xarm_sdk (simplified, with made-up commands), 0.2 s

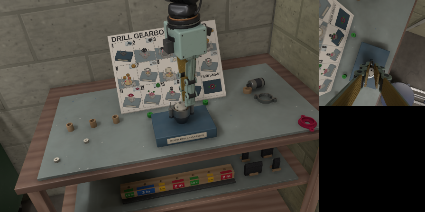R 579 -514 145, 0 0 -100, -98 -19 0, 15. Camera -162 -364 637, 82 -6 -56, -15 -98 -11
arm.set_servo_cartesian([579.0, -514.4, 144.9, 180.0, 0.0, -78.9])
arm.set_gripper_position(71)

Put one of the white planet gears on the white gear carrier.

arm.set_servo_cartesian([578.9, -514.4, 140.3, 180.0, 0.0, -78.9])
arm.set_gripper_position(44)
